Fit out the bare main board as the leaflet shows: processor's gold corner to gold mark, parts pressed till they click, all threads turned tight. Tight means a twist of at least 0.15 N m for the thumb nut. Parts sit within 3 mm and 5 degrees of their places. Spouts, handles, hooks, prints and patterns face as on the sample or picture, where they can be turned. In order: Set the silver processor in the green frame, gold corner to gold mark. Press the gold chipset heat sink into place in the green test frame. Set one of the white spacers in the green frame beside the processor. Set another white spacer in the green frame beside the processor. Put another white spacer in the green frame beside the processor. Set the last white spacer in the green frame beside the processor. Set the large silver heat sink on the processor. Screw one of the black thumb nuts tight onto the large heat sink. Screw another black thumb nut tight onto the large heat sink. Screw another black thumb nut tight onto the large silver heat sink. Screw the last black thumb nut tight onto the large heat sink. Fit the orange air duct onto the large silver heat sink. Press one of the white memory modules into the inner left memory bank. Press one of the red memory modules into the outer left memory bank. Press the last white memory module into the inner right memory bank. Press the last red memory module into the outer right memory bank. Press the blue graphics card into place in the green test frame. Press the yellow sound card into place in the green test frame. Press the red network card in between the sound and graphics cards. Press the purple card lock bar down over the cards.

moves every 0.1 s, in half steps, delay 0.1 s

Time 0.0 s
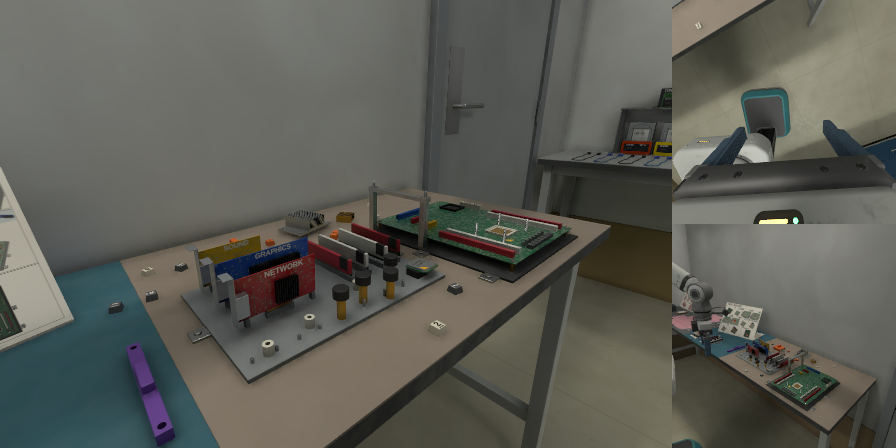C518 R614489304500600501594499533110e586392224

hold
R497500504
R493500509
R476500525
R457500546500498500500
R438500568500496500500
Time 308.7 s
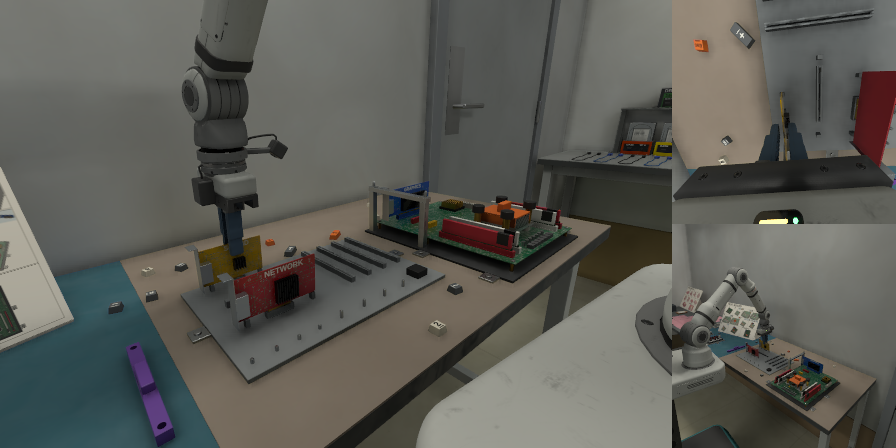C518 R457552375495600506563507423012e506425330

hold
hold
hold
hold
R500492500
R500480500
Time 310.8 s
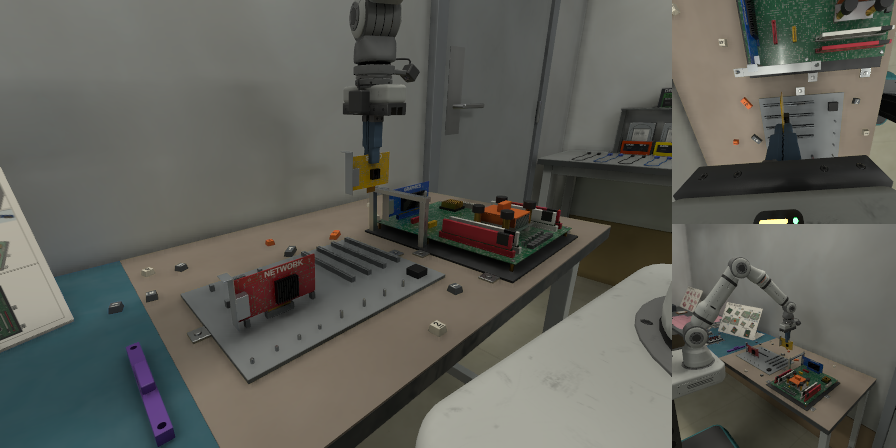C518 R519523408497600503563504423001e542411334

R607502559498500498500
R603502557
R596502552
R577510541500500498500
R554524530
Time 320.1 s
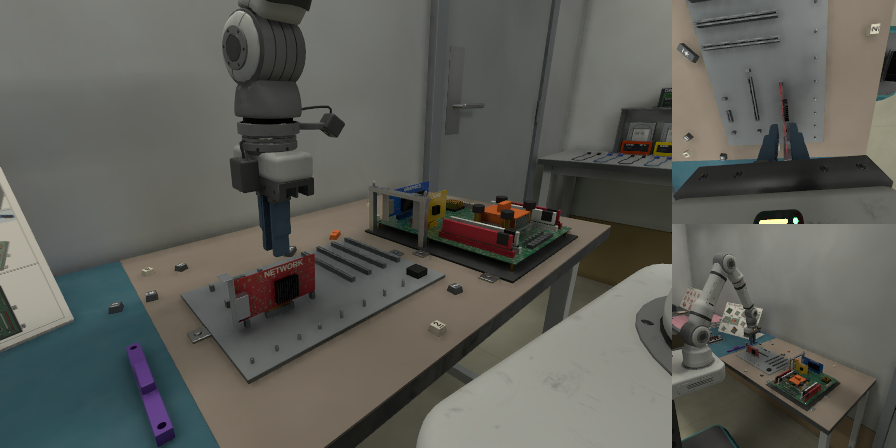C518 R479543351495600505563507423015e521408315

R498538502
R498536502
R500526502
R500514502
hold
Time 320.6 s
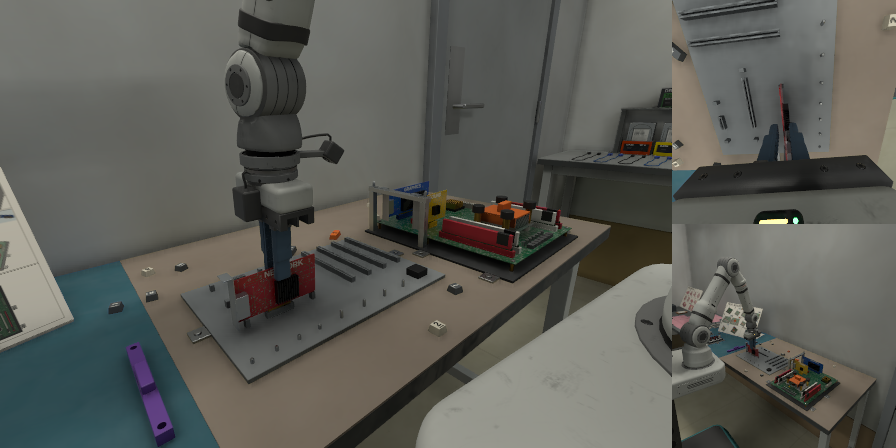C518 R478552351495600506563507423015e515412319

hold
R500498498500500500485
hold
R500500500
hold
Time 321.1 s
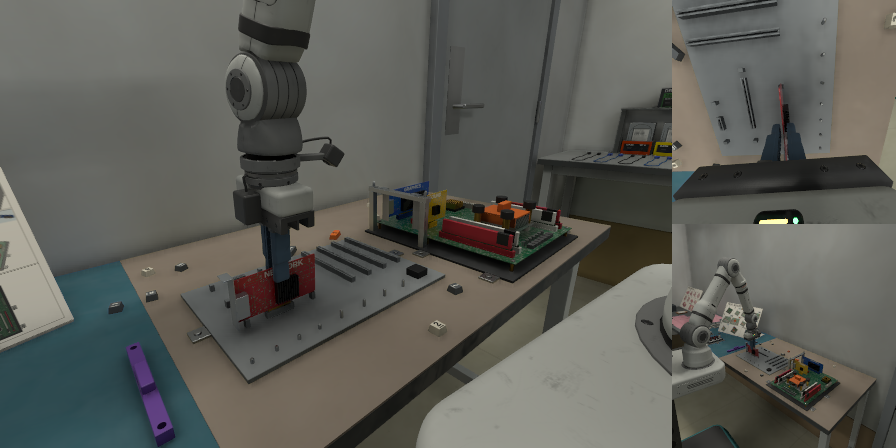C518 R478552351495600506563507423004e515413319

hold
hold
R500492500
R500482500
R503456505
R508430513
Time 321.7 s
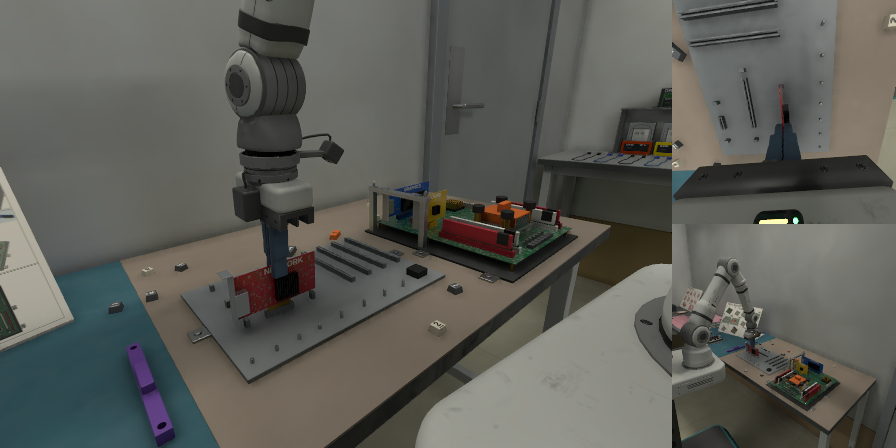C518 R478551351495600505563507423001e516412318

R524410532500500500500
R541404550
R558416573498500498500
R569434586
R575460595498500498500
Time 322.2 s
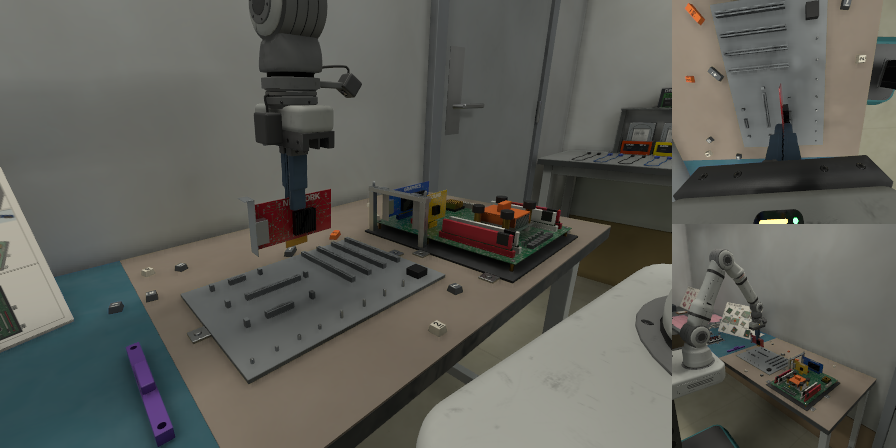C518 R485531360495600505563507423001e532402313

R577482596498500498500
R577496598498500498500
R577500598
R577502598500500498500
R577502596498500498500
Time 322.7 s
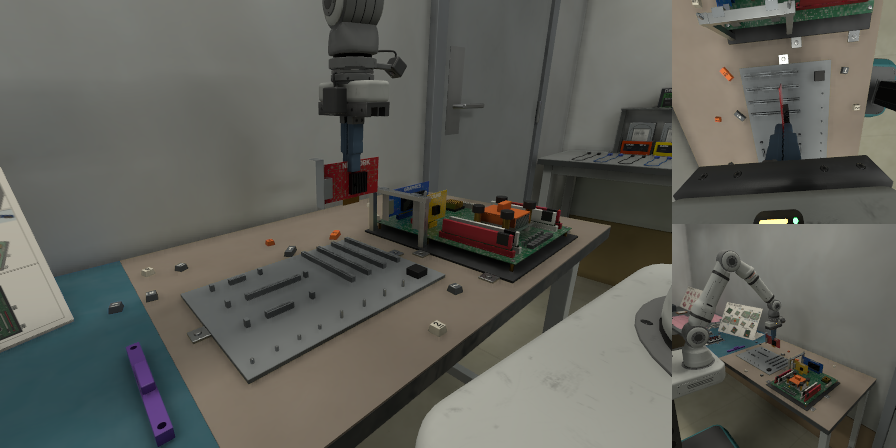C518 R507523388497600503563505423001e540404323

R577502596
R577502598
R577502598500500498500
R577502596498500498500
R576502593
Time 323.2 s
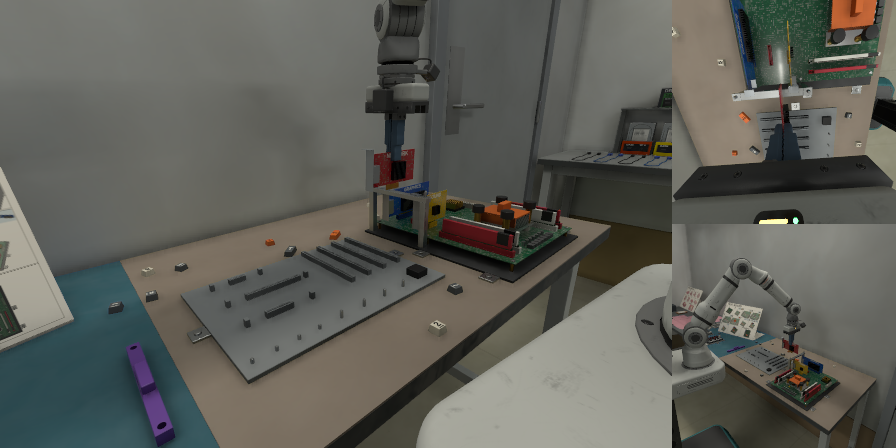C518 R526523411498600502563503423001e547412338

R571502587500500498500
R555512568500500498500
R539526550
R520548527
R509566511
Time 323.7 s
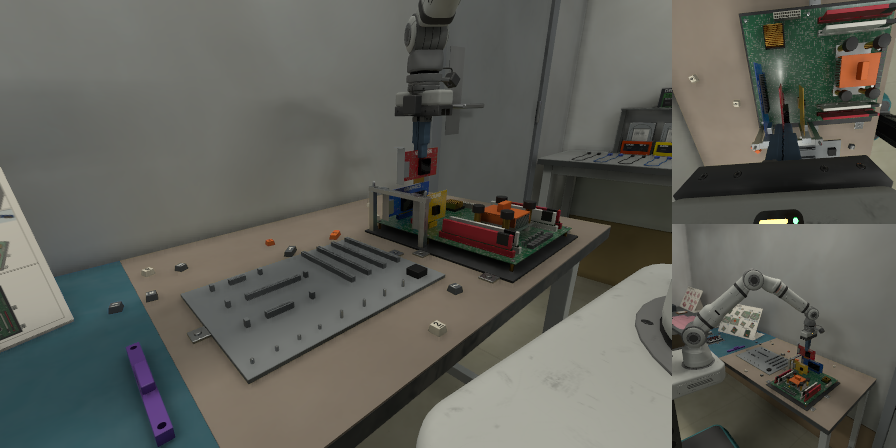C518 R545526434499600501563501423001e554424353

R502572500
R500566500
R500544500
R498522498
R498506498
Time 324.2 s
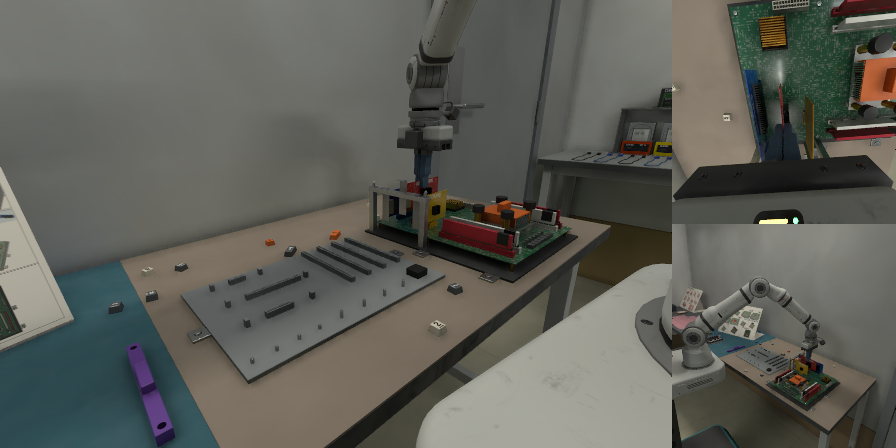C518 R546542436499600501563501423001e554432359

hold
hold
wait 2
R498500498
R495502495
R493502493500500498500
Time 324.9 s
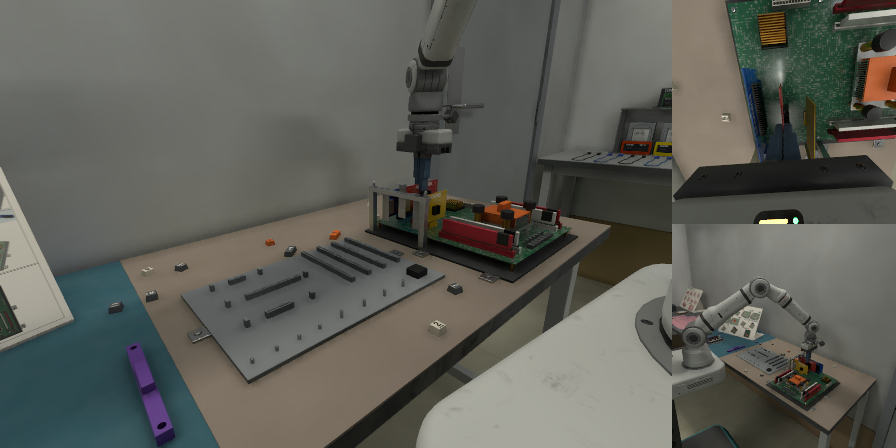C518 R546544436499600501563501423001e554432360

R497504495
R498504498
R500506500
R500506500
R500506500
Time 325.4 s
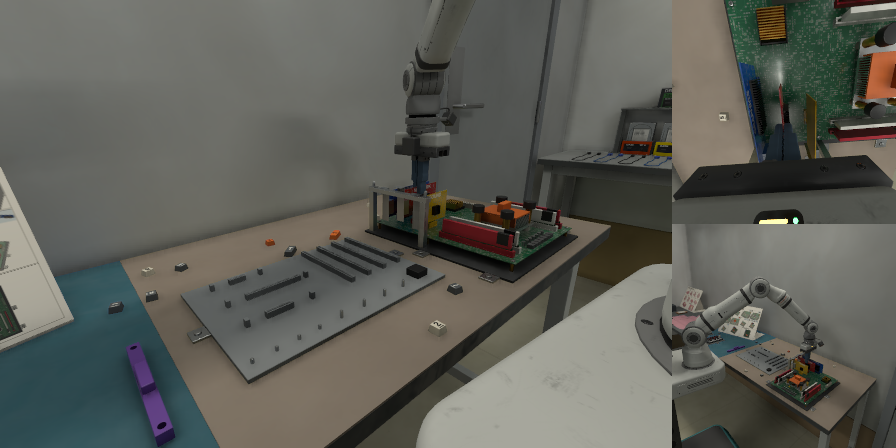C518 R545545435500600501563501423001e553433360

R500508500
R500508500
R500508500
hold
hold
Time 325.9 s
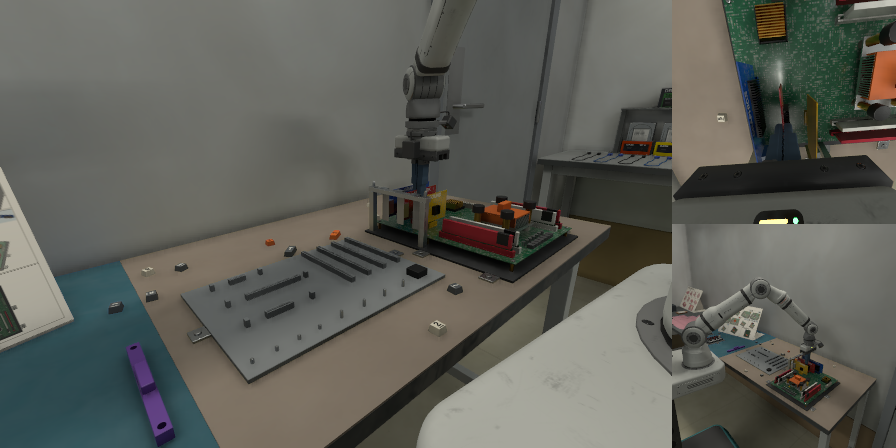C518 R545547435500600501563501423001e553434360

R500506500
R500512500
R500516500
R500522500
R500526500
R500532500
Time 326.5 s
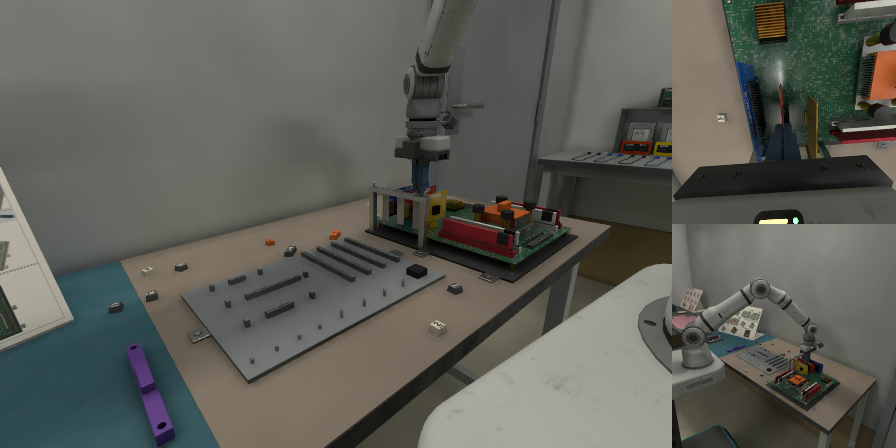C518 R545547435500600501563501423001e553434361

R500536500
R500542500
R500546500
R500550500
R500554500
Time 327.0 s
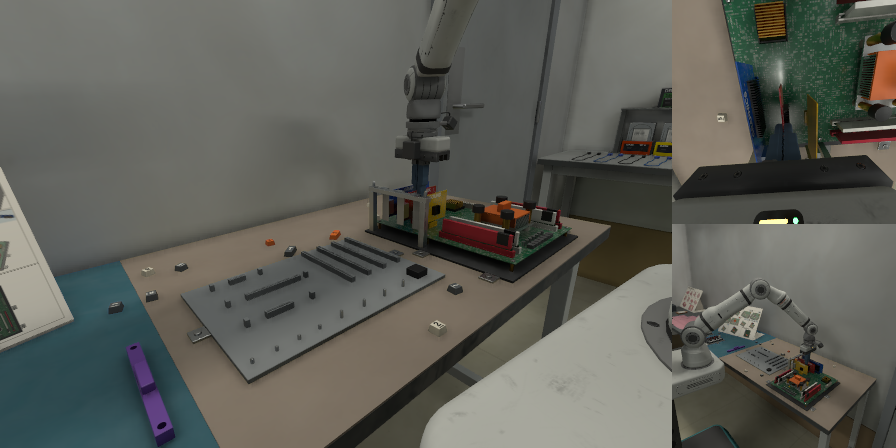C518 R545547435500600501563501423001e553434361

R499504504
hold
hold
hold
hold
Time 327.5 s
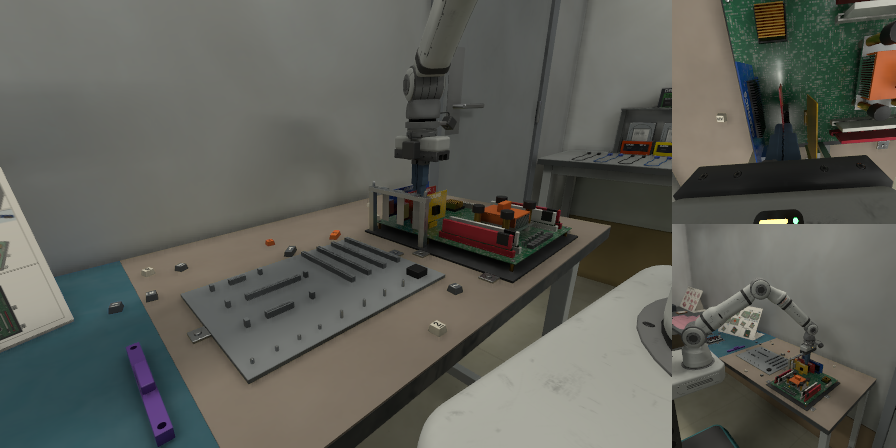C518 R545547435500600501563500423001e553434361

hold
R502502502
hold
R502500502
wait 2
R502500502500500500511
hold
R500500500
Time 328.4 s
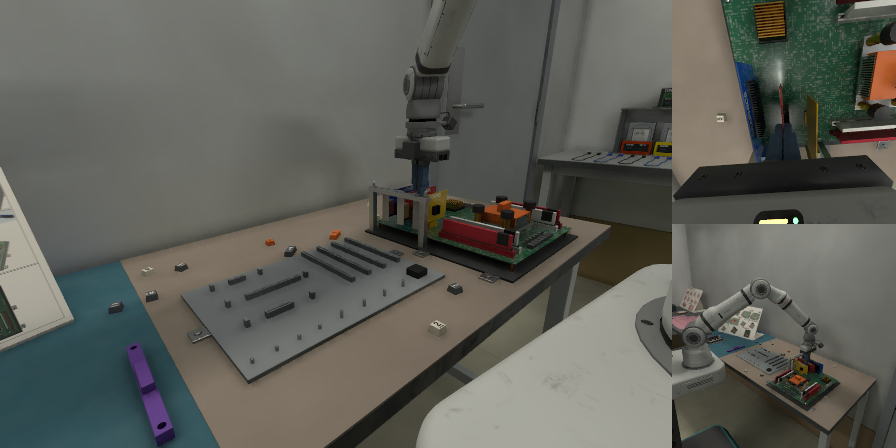C518 R545547435500600501563501423004e553434360

hold
hold
hold
R500490500
R500476500
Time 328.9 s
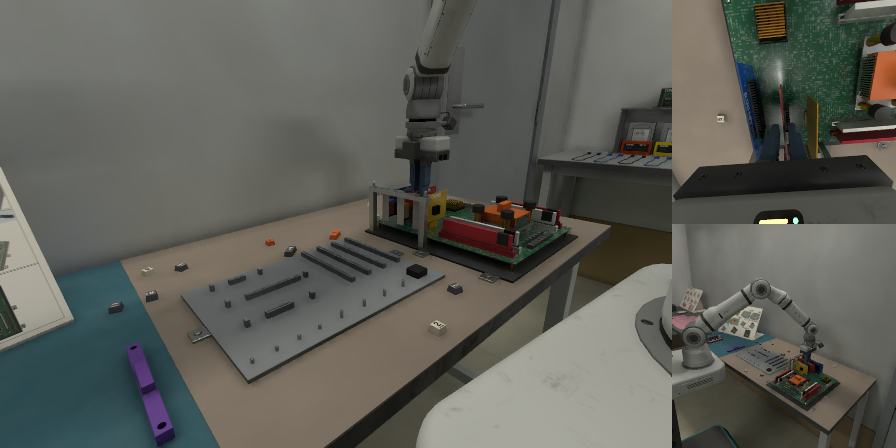C518 R545547435500600501563501423012e553434360

R500454498
R497440495
R484448482500494500500
R469468463500486500500
R450486438500476500500
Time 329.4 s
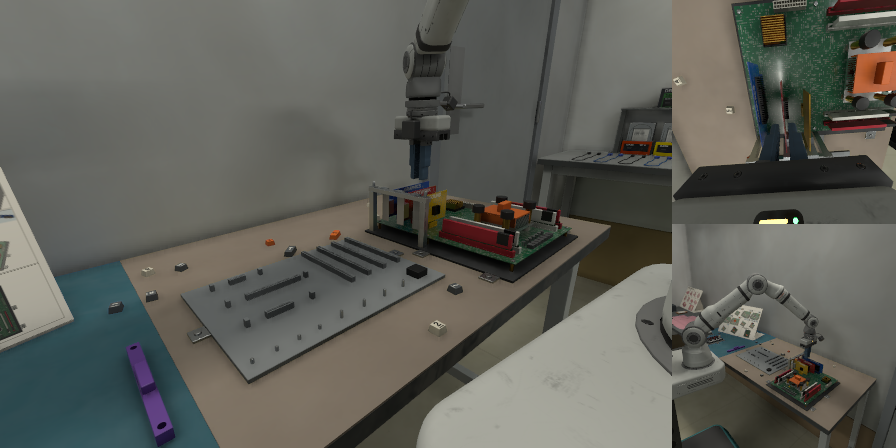C518 R544536433500600501564501424012e553427355

R432494420500468500515
R422498406500464500500
R419500402500462500500
R419500402500462500500
R419498402498462500500
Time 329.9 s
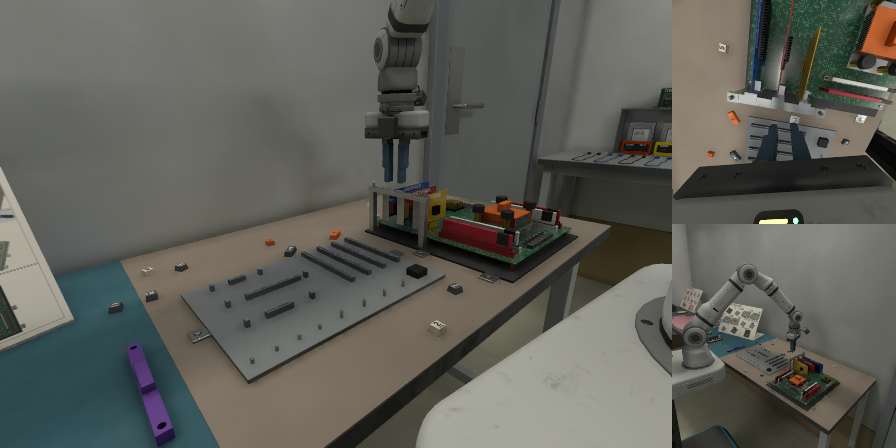C518 R526534412500600502584501445021e544416343

R419498400498462500500
R417500400498462502500
R417500401500462502500
R419500402500462500500
R419500402498462500500
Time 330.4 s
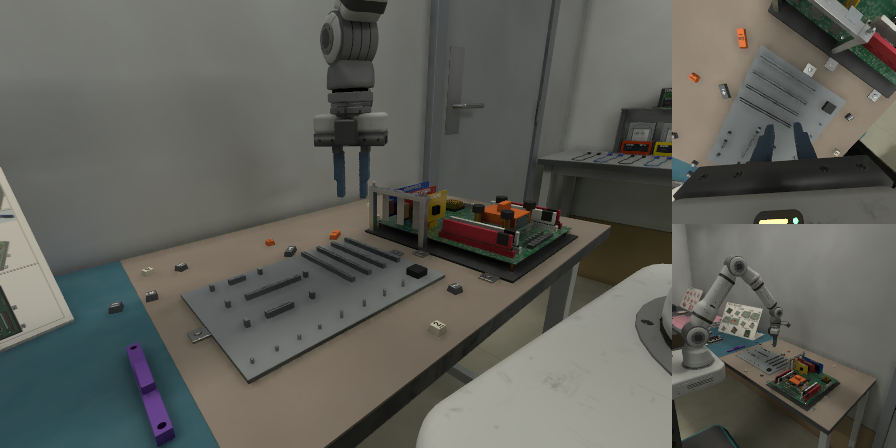C518 R506534388500600501597500475027e535409328

R417500401498462502500
R417500403500462502500
R417500401500462500500
R417500401498462500500
R417498401498462502500
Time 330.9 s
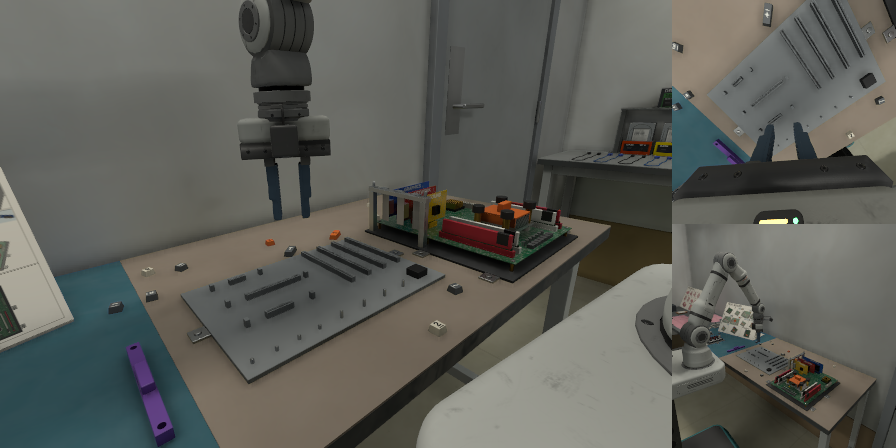C518 R481534358500600502599500514027e525406315

R417498401498462502500
R417500401500462502500
R416502405500464500500
R422506410498466500500
R436522424498470502500
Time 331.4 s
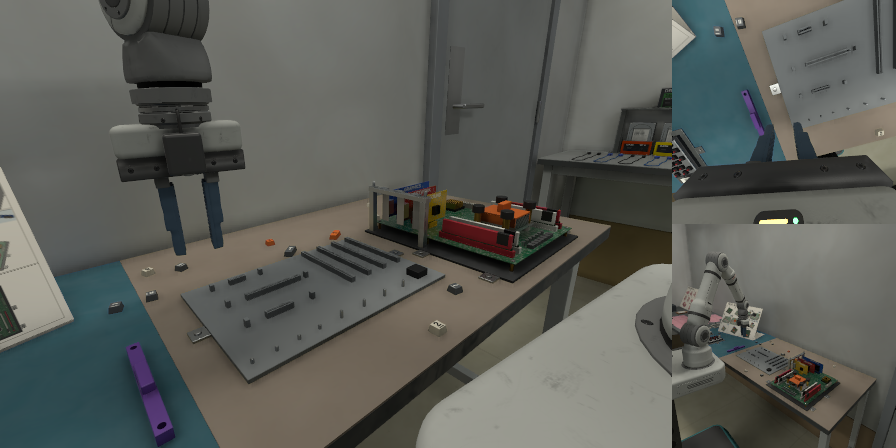C518 R461534334499600501589500545027e515407303

R451536443498478502500
R470536468500488500500
R488526488500494500500
R496512497
hold
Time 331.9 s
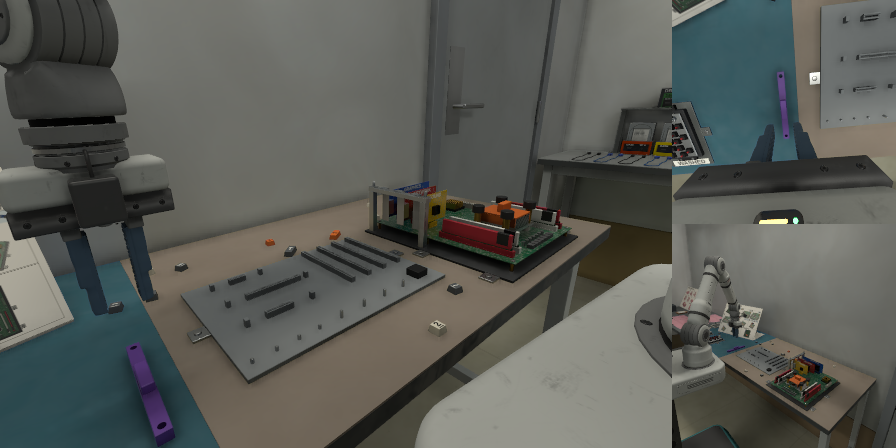C518 R448541319500600501578500562027e505412299

hold
hold
hold
R502532502
R501562504
R499568504
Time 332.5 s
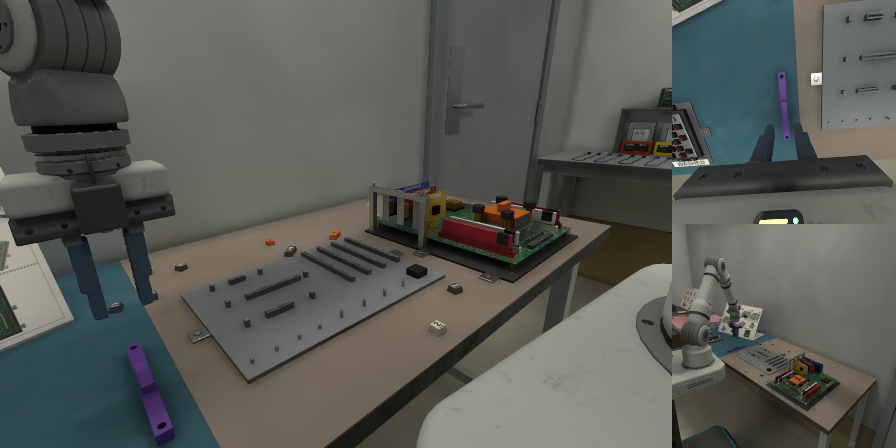C518 R448542319499600501578500563027e503413300

R500552500
R500532498
R500518500
hold
hold
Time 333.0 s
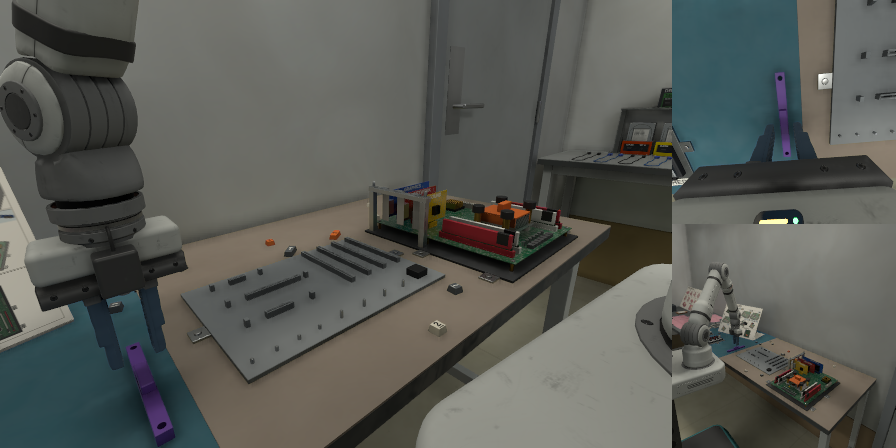C518 R448557319499600501578500563027e495420302

hold
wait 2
R500504500
R500510500
R500520500
R500530500500502502500
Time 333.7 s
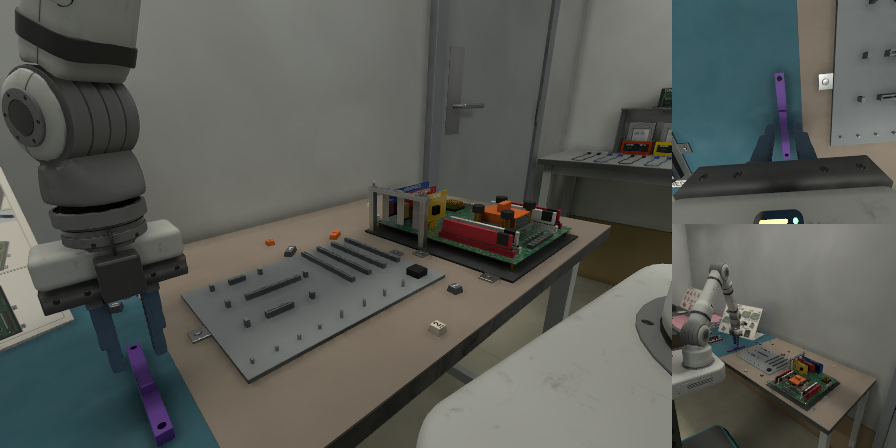C518 R448558319499600501578500563027e495421303

R500536500
R500534500
R500524500
R500514498
hold
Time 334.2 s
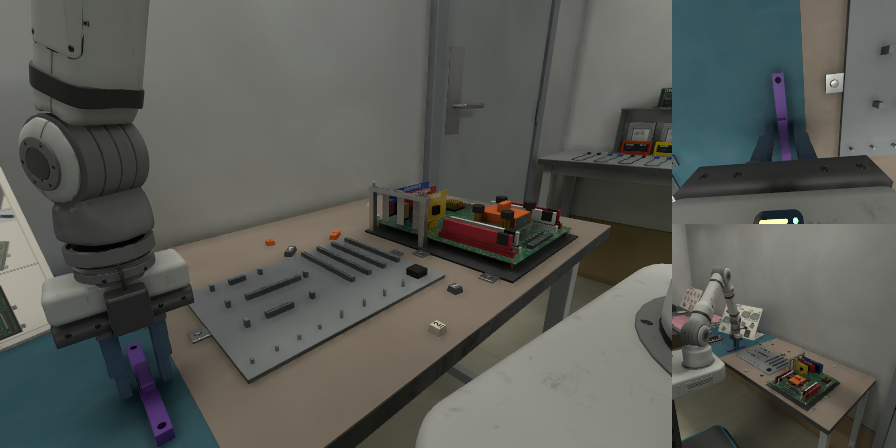C518 R448566319499600500579501562027e490426305

hold
R500498500500500500473
hold
hold
hold
hold
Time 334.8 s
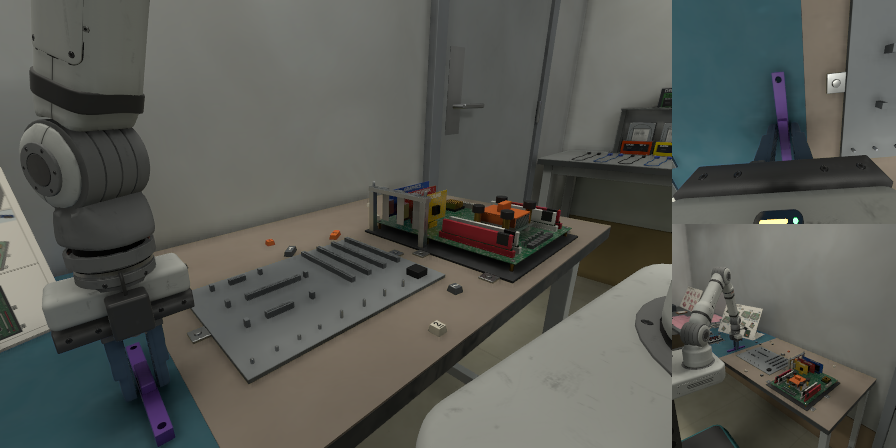C518 R448567319499600500579501562020e490426305

hold
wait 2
R502492502
R503480505
R512454516
R526428532
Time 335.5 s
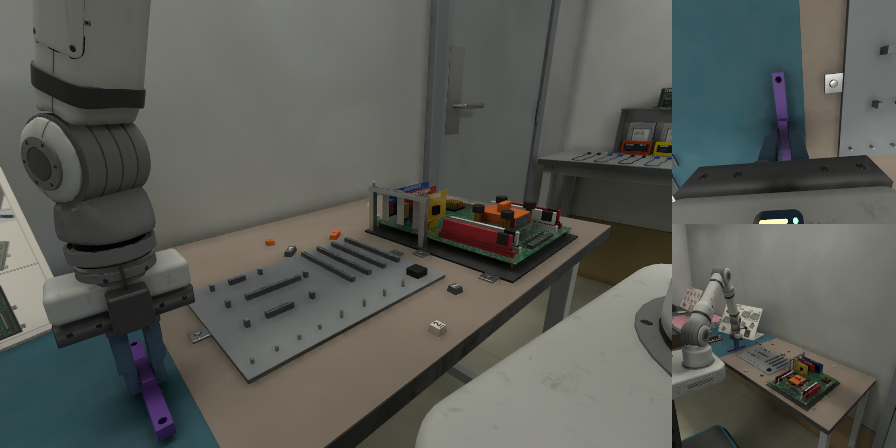C518 R448566319499600500579501562014e491425304

R547410557
R562402577
R572402589
R577408596500498498500
R579432598
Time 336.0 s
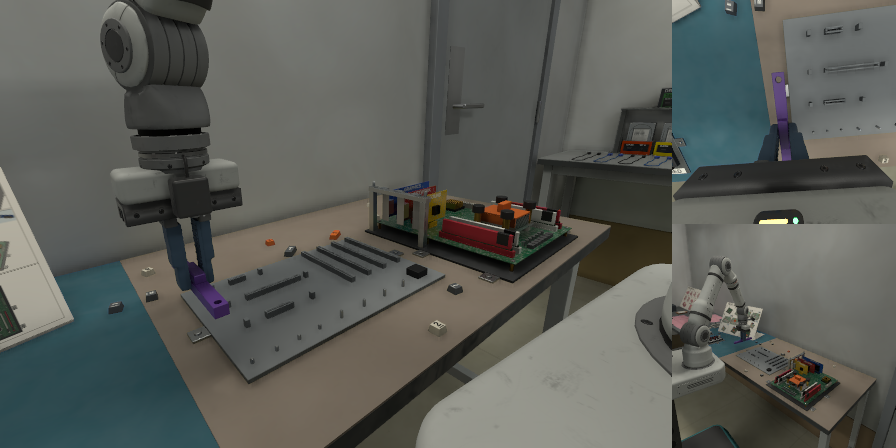C518 R461542336498600500579501562014e512410308

R579460600
R579482600
R581494600
R581500598
R579502598
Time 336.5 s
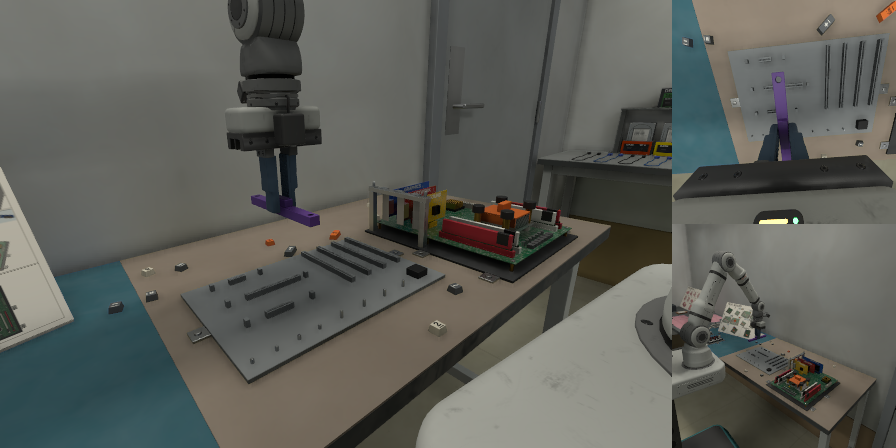C518 R480531359498600500578501562014e527405316

R579502600
R579502602
R579502600
R579502598
R581502598
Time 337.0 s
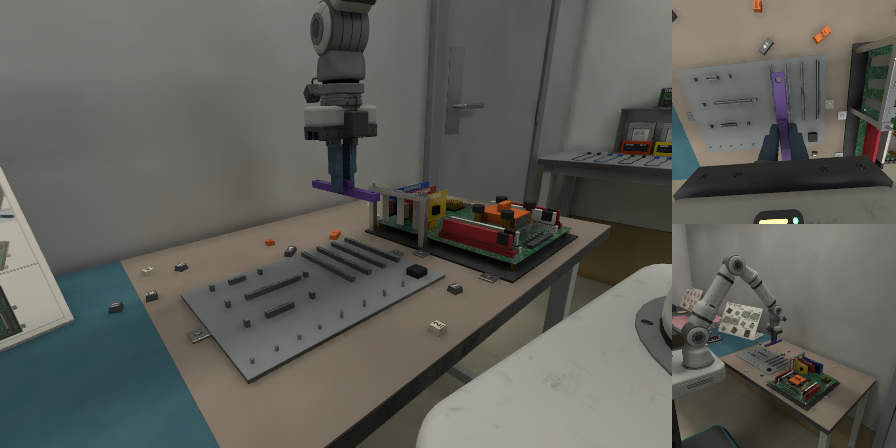C518 R504531389499600500578501563014e536409329

R579502600
R577502598
R572502591
R558504573
R543510553
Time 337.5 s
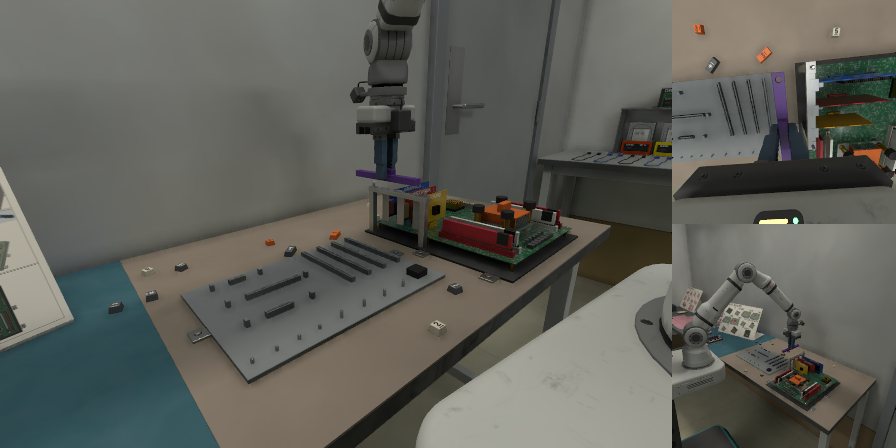C518 R525531415499600500578500563014e544417343

R522516529
R509516511
R502510502
hold
R500500500
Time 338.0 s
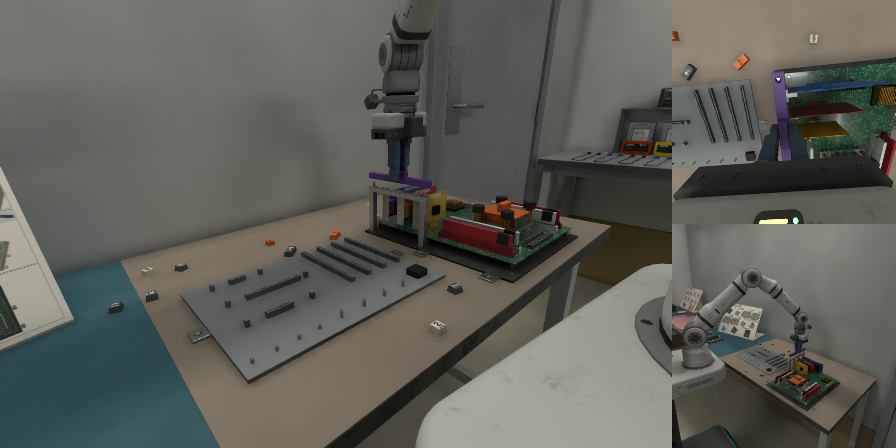C518 R531535422500600501578500563014e547421349

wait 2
R500500500
R500502500
R500504498
R500504498
R500504500
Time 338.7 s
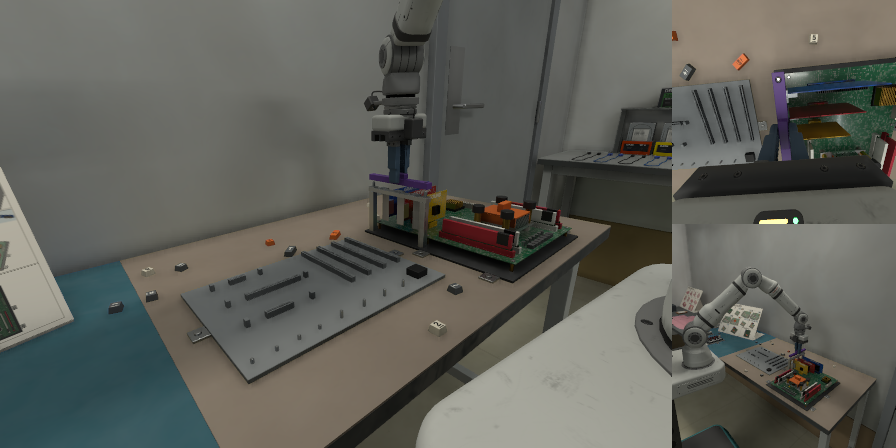C518 R531535422500600501578500563014e547422349

R500508500
R500510500
R500510498
R500510498498500498500
R500512500
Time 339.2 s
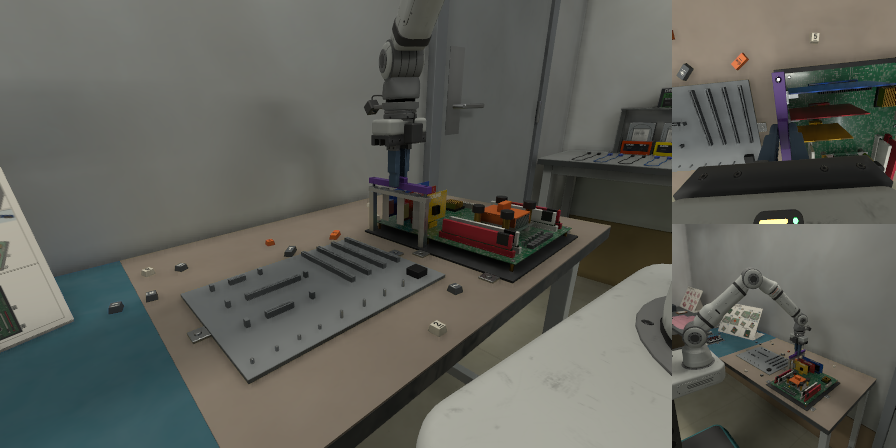C518 R531538422500600501578500563014e546423350

R500508500
hold
hold
R500506500
R500510500
R500516500
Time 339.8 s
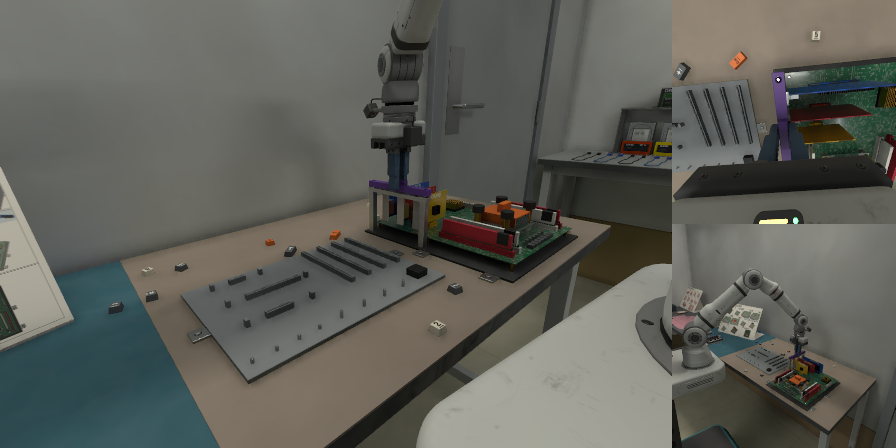C518 R531539422500600500578500563014e546423351

R500520500
R500524500500500500500
R500530500
R500534500
R500540500
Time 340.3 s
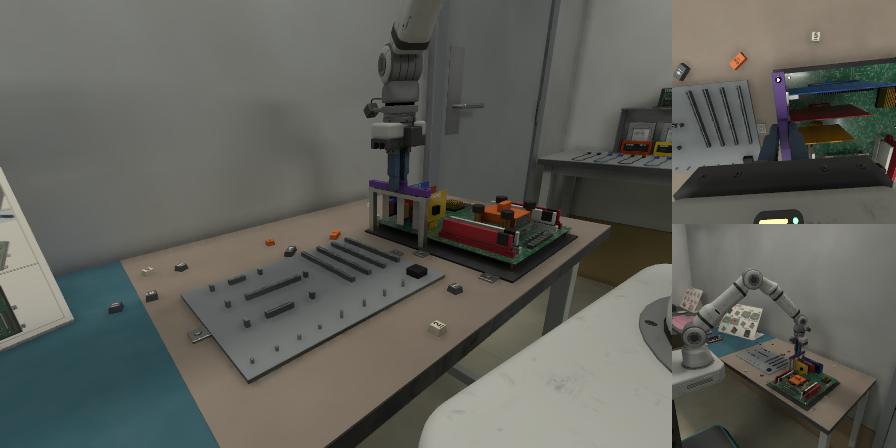C518 R531539422500600501578499563014e546424351

R500544500
R500548500
R499504504
R500504502
hold
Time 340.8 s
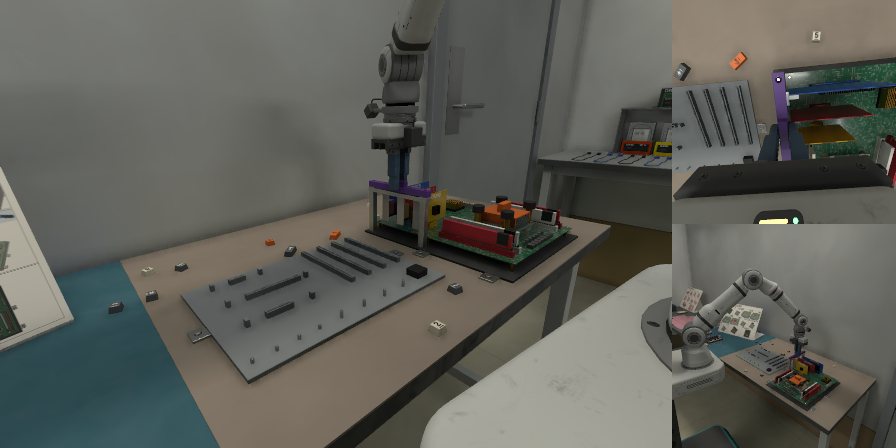C518 R531539422500600501578500563014e546424351

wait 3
R500502500
hold
R500500500
R500498500
hold
hold
R500498500500500500510
